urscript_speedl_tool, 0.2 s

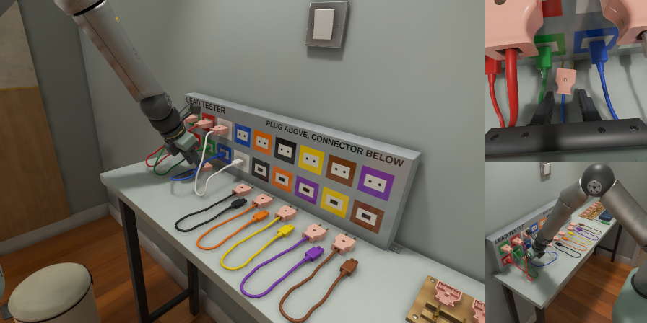R -131 367 794, 36 86 35, 70 0 -72, 38. Camera 403, 2 41 91, 100 -4 0

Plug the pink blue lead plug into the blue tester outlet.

speedl(in_tool([-0.003, -0.006, 0.067, 0.01, 0.00, -0.01]), a=5)
rq_move(166)
